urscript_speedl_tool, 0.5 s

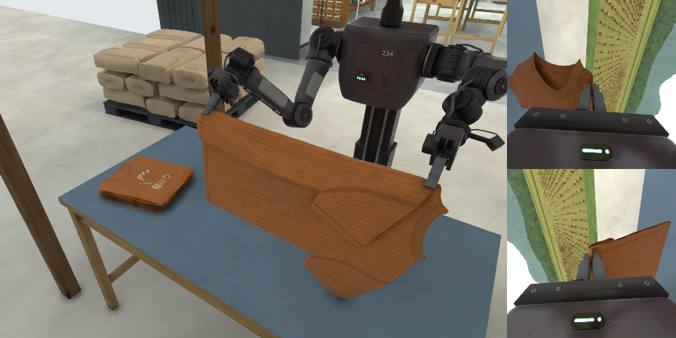R -142 464 968, -49 53 -69, 30 85 44, 5. L 375 464 606, -49 53 -69, -30 -85 -43, 4. Base. Camera 962, -1 57 82, 100 1 0

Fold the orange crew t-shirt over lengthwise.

speedl(in_tool([0.000, -0.071, -0.045, 0.00, 0.00, 0.00]), a=5) # right
rq_move(239) # right
speedl(in_tool([-0.001, 0.070, -0.043, 0.00, 0.00, 0.00]), a=5) # left
rq_move(255) # left
set_base([0.000, 0.000, 0.000])
